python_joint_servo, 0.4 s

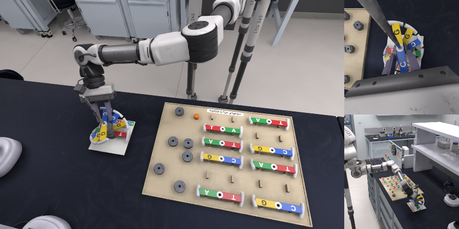R joints 10 100 102 87 112 92 -114, 713 -417 110, 55 15 -82, 28 -96 1, 32. Torso joints 675. Base. Camera 1009 -79 668, -52 -14 -84, -17 98 -6
arm.servo_j([0.170, 1.740, 1.783, 1.522, 1.956, 1.600, -1.993])
arm.gripper.move(0.032)
torso.move(0.675)
base.move(0.000, 0.000, 0.000)

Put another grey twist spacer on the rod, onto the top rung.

arm.servo_j([0.166, 1.779, 1.744, 1.575, 1.918, 1.646, -2.012])
